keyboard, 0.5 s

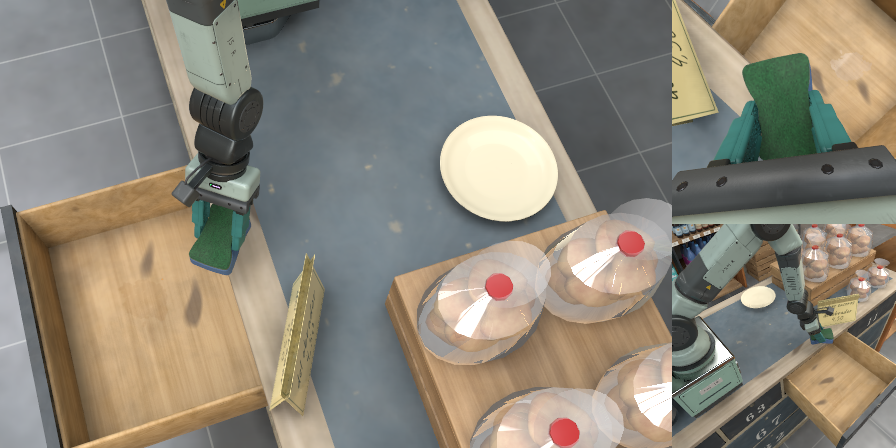R -122 1046 424, -10 89 -44, -94 6 33, 49. Camera 2013, 4 92 39, 100 -5 0

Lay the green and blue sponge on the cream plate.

> d105 r1 w36 k1 q18 x1
